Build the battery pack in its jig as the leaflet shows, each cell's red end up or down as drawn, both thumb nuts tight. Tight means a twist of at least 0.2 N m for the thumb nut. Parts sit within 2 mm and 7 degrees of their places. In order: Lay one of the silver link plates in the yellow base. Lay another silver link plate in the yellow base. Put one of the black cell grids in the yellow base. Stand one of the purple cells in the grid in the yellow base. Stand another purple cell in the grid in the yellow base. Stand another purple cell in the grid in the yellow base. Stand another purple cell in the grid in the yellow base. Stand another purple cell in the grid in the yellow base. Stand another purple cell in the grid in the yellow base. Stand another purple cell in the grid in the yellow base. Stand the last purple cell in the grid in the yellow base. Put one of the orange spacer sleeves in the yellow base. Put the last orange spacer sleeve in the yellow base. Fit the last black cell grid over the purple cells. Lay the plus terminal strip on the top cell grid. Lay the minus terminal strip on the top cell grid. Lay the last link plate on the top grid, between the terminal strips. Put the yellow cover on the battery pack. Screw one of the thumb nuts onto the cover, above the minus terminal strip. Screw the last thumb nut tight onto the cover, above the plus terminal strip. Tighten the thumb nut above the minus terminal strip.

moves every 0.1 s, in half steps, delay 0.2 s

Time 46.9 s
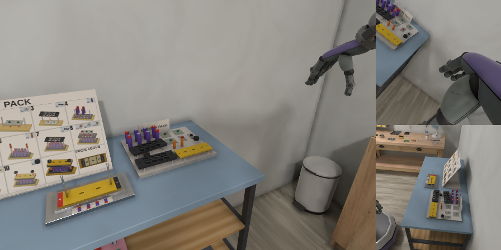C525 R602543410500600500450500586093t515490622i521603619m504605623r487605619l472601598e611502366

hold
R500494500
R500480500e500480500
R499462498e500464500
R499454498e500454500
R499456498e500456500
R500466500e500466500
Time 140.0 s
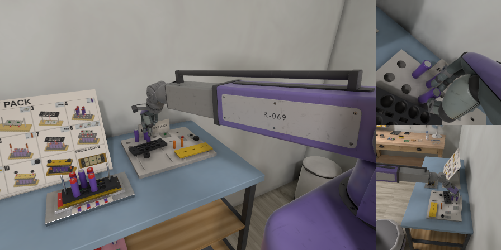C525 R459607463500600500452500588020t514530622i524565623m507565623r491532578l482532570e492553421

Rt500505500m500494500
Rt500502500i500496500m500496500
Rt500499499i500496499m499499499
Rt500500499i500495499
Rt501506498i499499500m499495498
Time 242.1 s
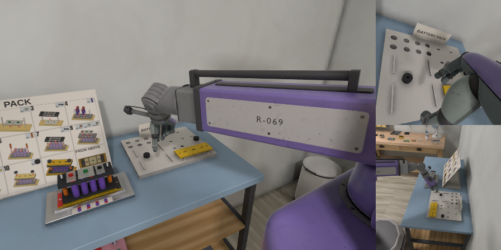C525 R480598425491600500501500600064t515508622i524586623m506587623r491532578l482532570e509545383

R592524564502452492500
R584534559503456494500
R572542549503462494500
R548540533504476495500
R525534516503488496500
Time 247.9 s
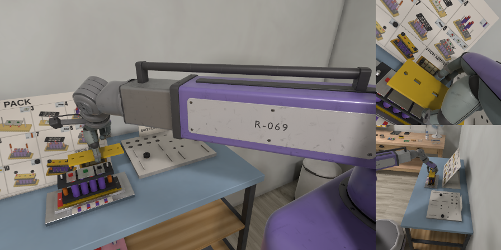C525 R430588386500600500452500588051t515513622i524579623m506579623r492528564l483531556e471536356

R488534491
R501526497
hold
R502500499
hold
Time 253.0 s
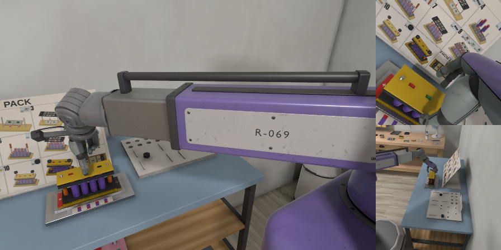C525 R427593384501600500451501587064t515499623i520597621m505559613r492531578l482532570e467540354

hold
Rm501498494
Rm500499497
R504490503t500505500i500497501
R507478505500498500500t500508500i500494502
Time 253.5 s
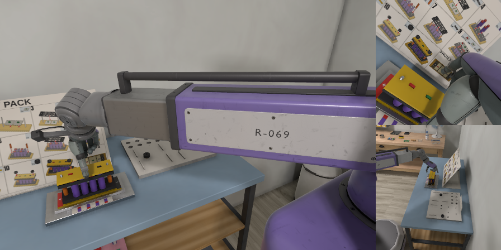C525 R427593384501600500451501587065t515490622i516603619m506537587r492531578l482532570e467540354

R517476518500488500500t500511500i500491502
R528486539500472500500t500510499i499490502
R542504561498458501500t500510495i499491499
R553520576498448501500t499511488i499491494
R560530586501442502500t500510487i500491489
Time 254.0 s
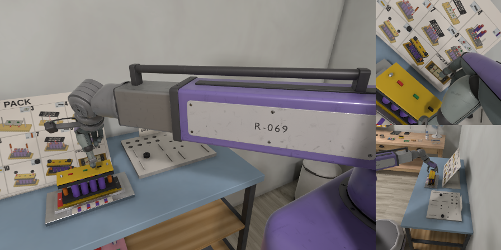C525 R432590391501600499437501577045t515504621i515591621m506536587r492531578l482532570e475538363

R561532587501442502500t501510489i501491485
R564534588501440502500t502509493i502490489
R561534587500440500500t501508496i502490494
R562536589500440500500i501496499
R561536587499440503500t500504499i500496500
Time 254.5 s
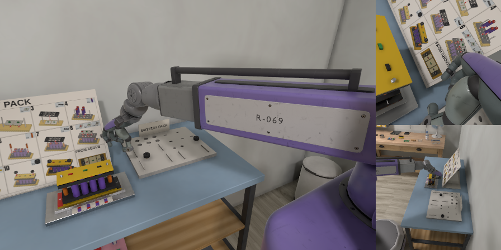C525 R449600416501600500405501530020t517521605i517575605m506536587r492531578l482532570e493546391

R558544582499442503500t500501500
R551550573500450500500t500504499i500495498m500499498r500500498l501500499
R538550552500462500500t500499500i500499500m500500501r499500500l501500500
R523542531500478500500t500502499i500497499m500500499r500500499
R512528514500490500500t500499500i500501501m500501501r500500501l500500501
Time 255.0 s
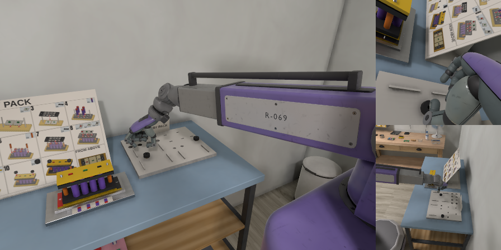C525 R461612434499600500401499487015t517524604i517571605m506535586r491531578l482532570e503556420

R505512502
hold
hold
hold
R503504501
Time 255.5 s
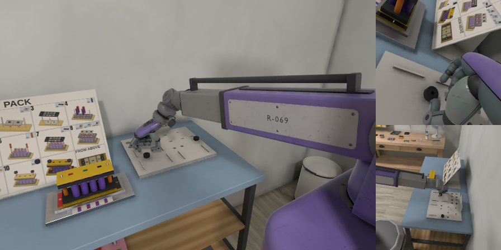C525 R461615435500600500401500485016t517523604i517572606m506536586r492531578l482532570e503560423

R503510501502500499500
R502518499
R504520498
R504518498
R502512499
hold
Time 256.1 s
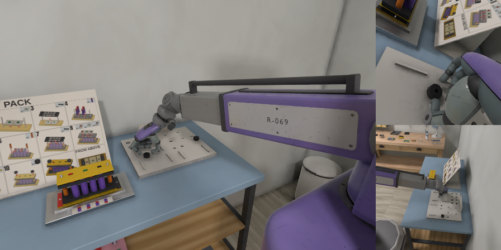C525 R462619435500600500401500485016t517523604i517572606m506536586r492531578l482532570e503563423

hold
hold
Rt500503500i500496500
Rt501505500i501495500
Ri501495500
Ri501495499
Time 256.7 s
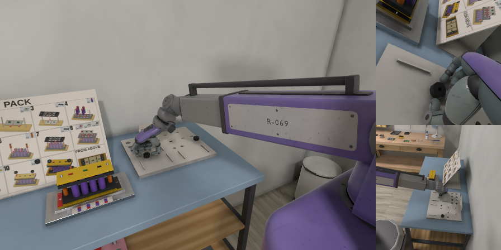C525 R461620435500600500401500485013t517525604i517569606m506536586r492531578l482532570e503564423

Rt500502500i500495499
Rt500502500i500495499
Rt500498499i500499499
Rt500502498i500497498m500499499r500500498l501500499
Rt500505497i501494497m500498496r500499496l501499496
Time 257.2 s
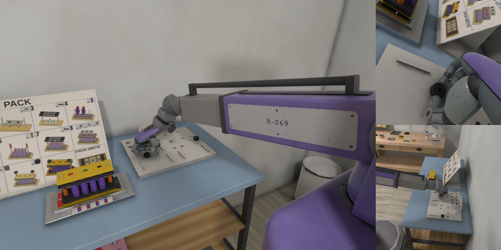C525 R461620435500600500401500485008t518527604i518565605m506536586r492531578l482532570e503564423

Rt500508498i501493497l502499496
R502488499m500498496r500499496l502499496
R500472496t501508497i502491496m500498496r500499496l502500496
R494454481500494500500m500499496r500499496l501499496
R482440458500484500500m501499496r500499496l501499496
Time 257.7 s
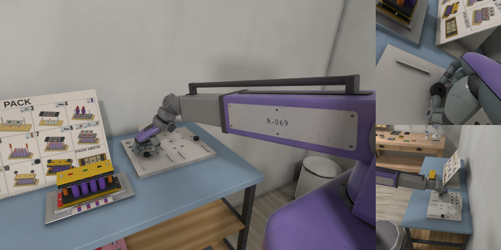C525 R461618434500600501401500485004t517529604i518564604m506534581r492530574l483531565e503562422

R469434435500478500500m501499496r500499496l501499496
R463438420498472501500m500499496r500499496
R460444415498470501500m500499496r500499496l500500498
R459446411498468501500m500499496r500499496l500501498
R456448410498468501500
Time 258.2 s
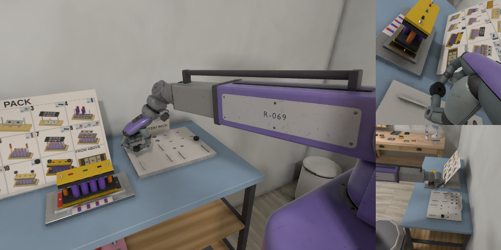C525 R453603418500600501406500466003t518530605i519564604m507532575r492528569l484530559e495549412

R458452409498468501500m500500497r500500497l500501499
R459464413498470501500
R465480423498472501500
R476500447497480499500m500501498r500501498
R486516469498488501500
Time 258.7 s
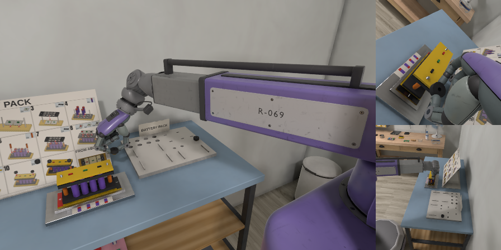C525 R442593396500600501419500442003t518530605i519564604m507532571r492528566l483531557e482541399

R496520489
hold
R502502499500500500500
hold
hold
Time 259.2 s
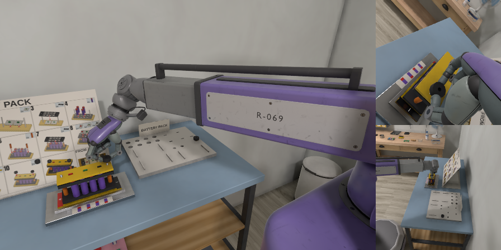C525 R440596392500600500422500437004t518530605i519564604m507533570r492529565l483531557e479544397

R503498501501500497500
R503500501503500494500
R503504501503500494500
R502506499
R502506499i501492497r499500498
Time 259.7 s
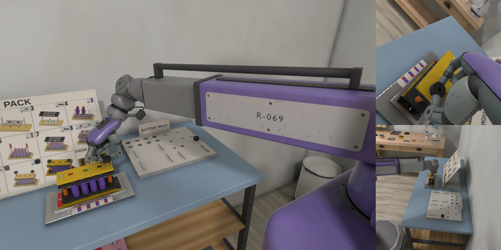C525 R440597392504600502422504437004t518530605i519564604m507533570r492529565l483531557e478544396

R502504499
R503504501
hold
R502498499
hold
hold
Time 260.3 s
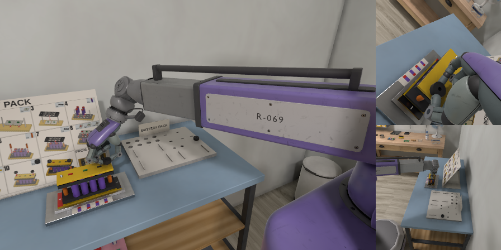C525 R440598392504600502422504437004t518530604i519564605m507533570r492529565l483531557e478545396

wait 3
R504498500500546500500
R505498502502594499500t501510494i502489494
R507498501502616499500t501511494i502488494
R507498501501618502500
R506498499501618502500
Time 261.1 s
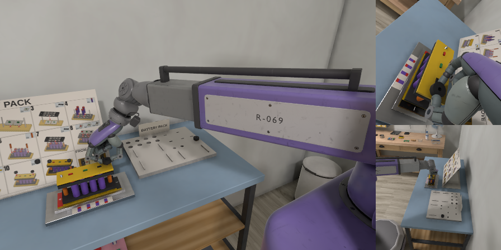C525 R441598392506600499401506485003t517530604i520564605m507533570r492529565l483531557e485544386

R506498499503616501500
R505498497503614501500
R505498497503612501500
R503498496504616500500
R503498496504616498500
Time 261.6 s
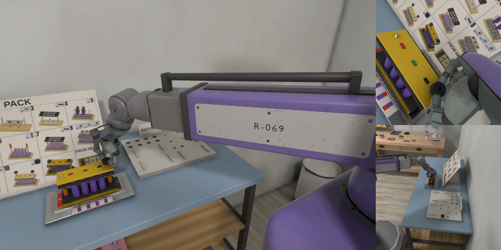C525 R442598392502600494436506577003t518530604i520564605m507533570r492529565l483531557e484544364

R503498496504618498500
R501498497502620499500
R501498497502620499500
R501498497501618497500
R499498498501620497500
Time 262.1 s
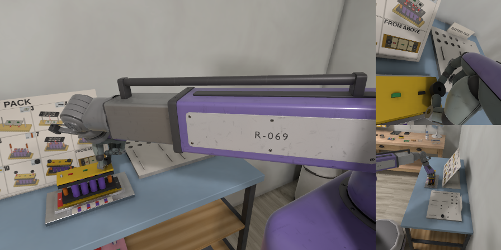C525 R442598391496600496545505589003t518530604i520564605m507533570r492529565l483531557e461544357

R499498498501616497500
R500498500501582497500
R501498502498536496500
hold
R503498501
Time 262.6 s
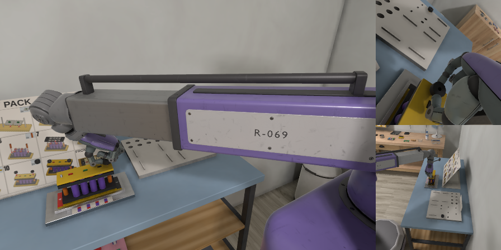C525 R441598390496600499591504542003t517530604i520564605m507533570r492529565l483531557e443545367

R503498501500500500500t502509496i500489495
Rt501504498i500496498r500500499
Rt499500500i501500500r501500500l501500500
Rt500499500i501501500r499500500l499500500
R503498501500496500500r499500500l499500500
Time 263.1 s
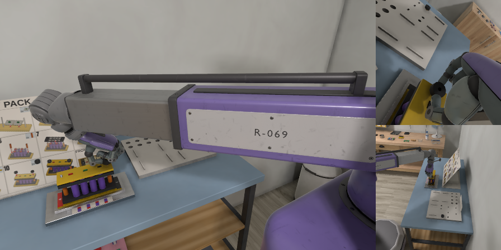C525 R441598390496600499591504542004t517530605i519565605m507533570r492529565l483531557e443545367

R503498501501462497500t500499500i500501500l500500501
R504498503503420494500t500497500i500502500l501500500
R505498502503394494500t499493500i500507500m500500504r500500503l501500503
R505498502504386498500t499493501i499507500m500501510r500501507l500500504
R505498502503384501500t499496500i498504500m500501511r500501506l500500509
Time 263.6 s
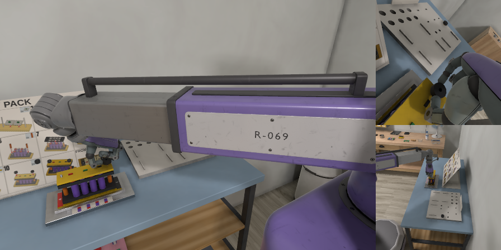C525 R441598391500600499554501584012t517524605i519570606m507533572r491528567l482531558e451545359

R503498501501386502500t500500499m499502511l500500505
R502498504501386502500m499503508r500501503l500500506
R502498504499386503500r500501503l500500505
R502496504499388503500m500502503r500501503
R502496504500390504500r500501503l500501503
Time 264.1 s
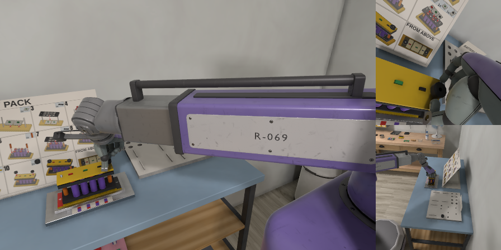C525 R441599391502600499466501594016t517523604i518573606m506535585r491530574l482531566e477545358

R501496502500392504500r500501503l500501502
R499496503499390503500l500501502
R497496504497390504500l500501502
R497496504497388504500
R499496503497388504500
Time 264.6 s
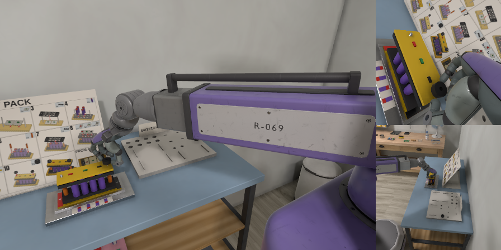C525 R441599392502600501401501514017t517523604i518573606m506536586r491531578l482532570e489545375

R498496501496386502500
R498496501496386502500
R497496499496386502500
R499498498497384499500
R499498498497386499500
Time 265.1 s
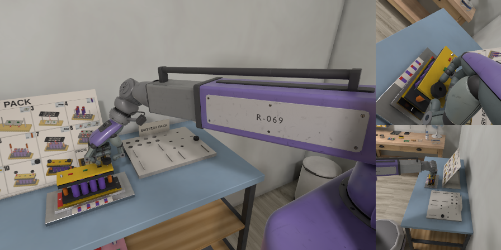C525 R440598392500600501428501430017t517523604i518573606m506536586r491531578l482532570e478545398

R499496498497414499500
R500496500497458499500
hold
R504498498499498498500
hold
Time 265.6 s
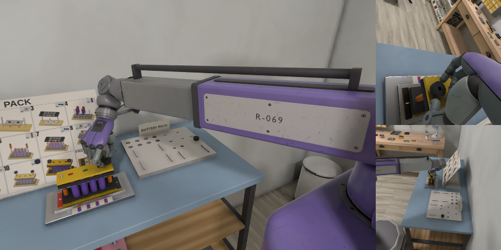C525 R440598392499600500479500402017t517523604i518573606m506536586r491531578l482532570e463546404

R502498499
Rt501504500i500496500
R502496499500502500500t501505500i500495500
Ri500495499
R502496499500502500500t500503500i500495499
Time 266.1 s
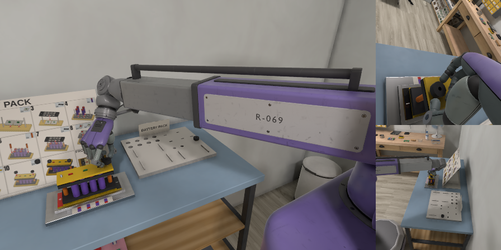C525 R440598391500600500479500402012t517526604i518570606m506536586r491531578l482532570e462546404

R503498501500510500500i501495499
R503498501500524500500t500502500i501495500
R504498500500554500500t500498500i500499500
R505498502500590500500t500502499i500496498m500499498r500499497l501500499
R506498503501614502500t501507496i501492495m500498496r500499496l502499496
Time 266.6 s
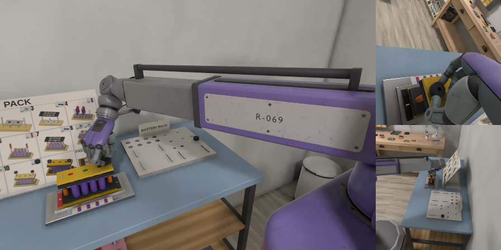C525 R440598391501600500461500408008t517528604i518565605m506536586r491531578l482532570e467546403

R506498503501622502500t501510496i502489494m500498496r500499496
R506498503503624501500m500498496r500499496l502499496
R507498501503624501500t500511496i502488494m500498496r500499496l501499496
R507498501504620503500m500499496r500499496l501499496
R506498499504612503500m500499496r500499496l501499496
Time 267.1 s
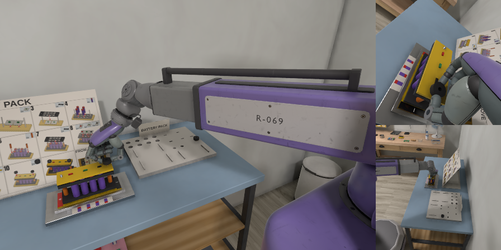C525 R441599392502600499401502490005t518530604i518564604m506534581r492530574l483531565e487545384

R505498497504606503500m500499496r500499496l501500497
R505498497503606501500m500499496r500499496l501500497
R505498497503606501500m500499496r500499496
R504498498503612501500m500499496r500499496l500501498
R503498496504618500500
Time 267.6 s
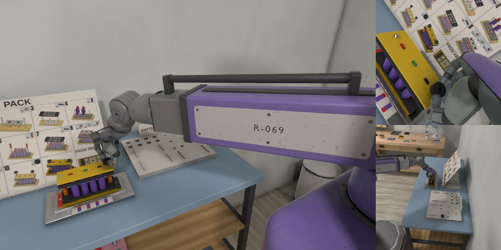C525 R442598392501600498435502576003t518530604i518564605m507532575r492529569l484530559e485545363

R503498496504624498500m500500497r500500496l500501499
R501498497504624498500
R501498497503624496500
R501498497501622497500t500510495m500501498r500501498
R499498498501624497500
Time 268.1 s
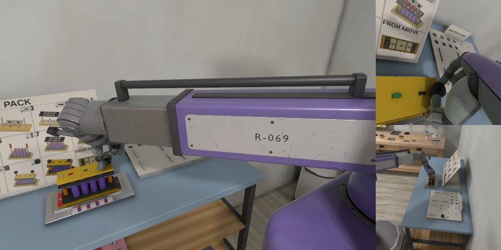C525 R442598391499600499536501593003t518530604i518564605m507532571r492528565l483531557e460545356

R499498498501616497500
R499498498500576496500
hold
hold
hold
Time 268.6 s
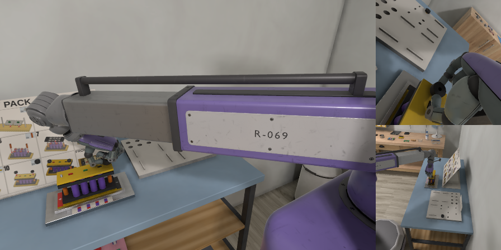C525 R441598390500600500591500542004t518530604i518564605m507533570r492529565l483531557e441546367

Rt500505497i501493497
Rt499500500i500500499r500499500
Rt500499500i500501500r500499500
R503498501500492500500r500500499
R503498501500452500500t500498500i500501500r500501500
R505498502500410500500t500498500
R505498502501390502500t499495500i499505500m500500501l500500501
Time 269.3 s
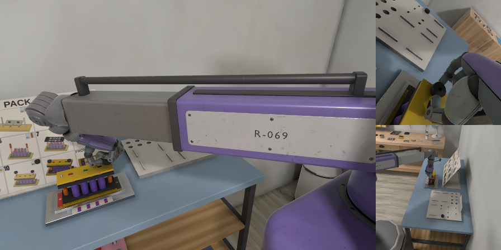C525 R441599390500600500584500554006t518529604i518567605m507533570r492528565l483531557e443546364

R505498502501384502500i499506500m500501508r499501506l500499505
R504496503501382502500i500504500m500502509r499501507l499500509
R504496503501384502500i500501500m500502509r499501505l499500506
R502496504501382502500m500503508r500501503l500501503
R502496504499382503500m500502507r500501503l500502506
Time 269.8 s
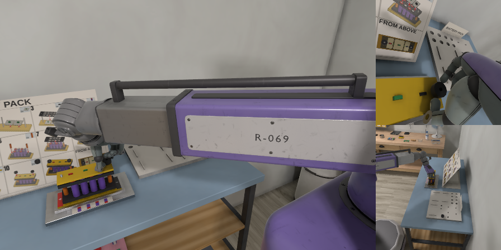C525 R441599391501600499499501600014t517524604i517572605m507534578r492530572l482530564e469545355

R502496504499384503500m500502506
R503496505500388504500r500501503l500501506
R500496504500390504500r500500502l500501502
R500496504500392504500r500500502l500501502
R498496505497390504500
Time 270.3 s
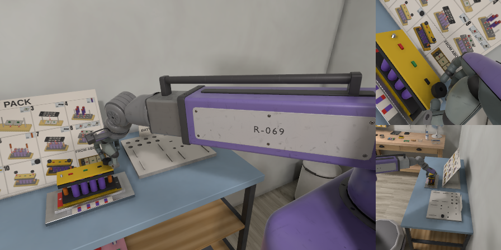C525 R441599391502600500415502552015t517524604i517572605m507536586r492531577l482532570e488545368

R497498504496386502500l500500501
R496496502496382502500
R497496499496382502500
R498496501496382502500
R500496500496382502500
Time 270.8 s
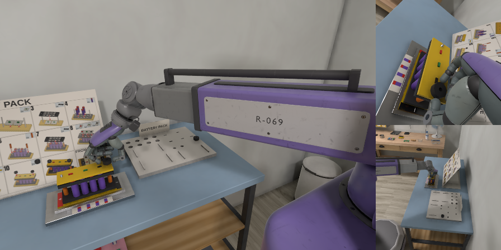C525 R440599392501600501410502456016t517524604i517572605m507537586r492531578l482532571e483545391

R499496498497382499500
R501496497497384499500
R499496498497416499500
R502496499497462499500
R504498498499490498500
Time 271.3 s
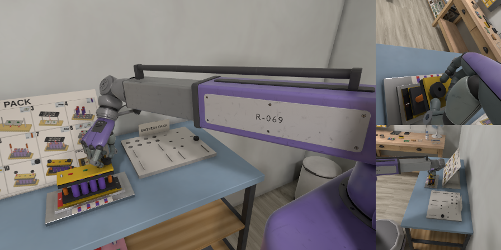C525 R440598391499600500485500401016t517524604i517572605m507537586r492531578l482532571e461546404

R503498501
Rt501501500i500499500
Rt501504500i500496500
R504498500t501505500i501495500
R504498500500502500500i500495500
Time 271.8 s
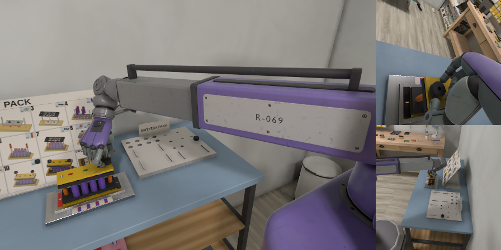C525 R440598391500600500489500401014t517525604i517571605m507537586r492531578l482532571e459546405

Ri501495500
R502498499500512500500t500502500i501495499
R502498499500526500500i500500499
R503498501500554500500t500500499i500497498r500500499
R504498503500586500500t501505497i501493496m500498497r500499496l501500497
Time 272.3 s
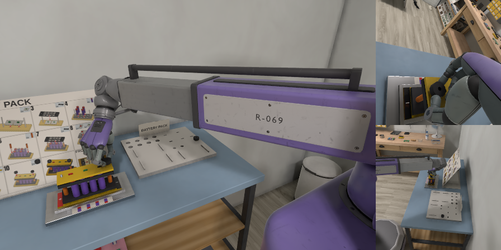C525 R440599391500600500476500403007t517529604i518566605m507537586r492531578l482532571e462546404

R506498503500606500500t501509496i502488495m500498496l502499496
R508496502501612502500t501510496i502489495m500498496r500499496
R507496501501614502500t501511496i502488495m500498496r500499496l502499496
R507496501501614502500m500498496r500499496l501499496
R506498499503614501500m500499496r500499496
